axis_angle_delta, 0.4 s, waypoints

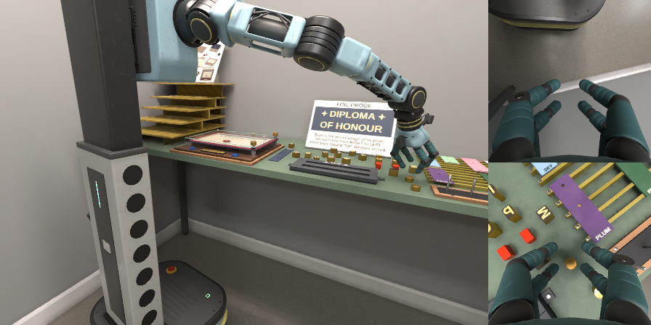R 472 -702 857, 42 -20 -89, -46 -89 -1, 33, tips 18 -24 131, 19 25 131, -19 24 131, -19 -25 131. L -36 360 482, -19 0 -98, -98 0 19, 26, tips 18 21 131, 19 -21 131, -19 -21 131, -19 21 131. Base. Camera -436 -742 1074, 76 59 -29, 62 -79 2

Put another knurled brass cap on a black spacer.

right position: 0.1 -0.4 -0.5; rotation: -0.99 0.04 0.10 0.7; gripper: 3.3; thumb: 0.0 0.0 0.0; index: 0.0 0.0 0.0; middle: 0.0 0.0 0.0; ring: 0.0 0.0 0.0
left position: 0.0 0.0 0.0; rotation: -0.66 -0.75 0.02 0.1; gripper: 2.6; thumb: 0.0 0.0 0.0; index: 0.0 0.0 0.0; middle: 0.0 0.0 0.0; ring: 0.0 0.0 0.0
base: 0.0 0.0 0.0
